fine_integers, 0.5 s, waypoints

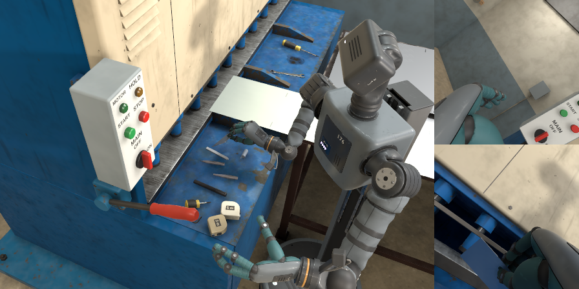R 254 -382 120, 57 -64 -52, 34 -38 86, 0, tips 16 42 123, 20 54 125, 4 52 124, -13 49 121, -28 51 109. L 488 206 454, 29 -95 10, -96 -29 1, 96, tips 15 12 123, 21 -106 124, 4 -106 125, -13 -107 122, -28 -104 102. Camera 701 614 1200, -25 -65 -72, -93 36 1
25363,-38173,11966,20016,7640,4313,0,1571,4240,12310,1974,5424,12543,379,5174,12440,-1259,4864,12086,-2755,5124,10918,48764,20625,45376,13348,-9864,14718,9600,1500,1195,12310,2112,-10563,12425,398,-10617,12530,-1257,-10691,12154,-2815,-10435,10223

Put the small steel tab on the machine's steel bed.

35906,-44049,13010,19850,7663,4380,0,1699,5609,11775,1960,4287,12096,448,4909,12280,-1177,4644,12003,-2712,5184,10915,48768,20595,45374,13335,-9870,14729,9600,1500,1195,12310,2112,-10563,12425,398,-10617,12530,-1257,-10692,12154,-2815,-10436,10223
